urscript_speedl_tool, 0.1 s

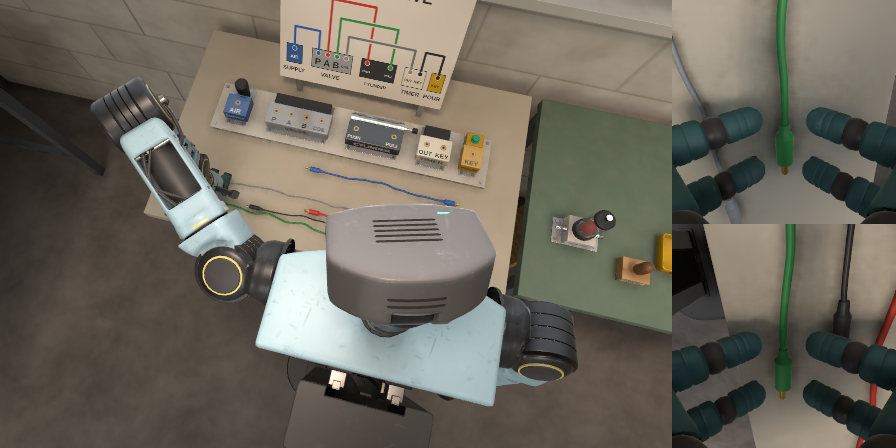R 132 1118 236, 0 100 0, 29 0 96, 24, tips 19 -20 109, 19 20 109, -19 20 109, -19 -20 109. L -323 1118 387, 0 100 0, -33 0 -94, 24, tips 19 20 110, 19 -20 109, -19 -20 109, -19 20 109. Base. Camera 1136, 0 96 27, 100 0 0

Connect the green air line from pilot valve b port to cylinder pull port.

speedl(in_tool([0.002, -0.007, 0.053, 0.00, 0.00, 0.00]), a=5) # right
rq_move(200) # right
set_thumb([0.000, 0.000, 0.000]) # right
set_index([0.000, 0.000, 0.000]) # right
set_middle([0.000, 0.000, 0.000]) # right
set_ring([0.000, 0.000, 0.000]) # right
speedl(in_tool([0.004, 0.003, 0.050, 0.00, 0.00, 0.00]), a=5) # left
rq_move(201) # left
set_thumb([0.000, 0.000, 0.000]) # left
set_index([0.000, 0.000, 0.000]) # left
set_middle([0.000, 0.000, 0.000]) # left
set_ring([0.000, 0.000, 0.000]) # left
set_base([0.000, 0.000, 0.00])
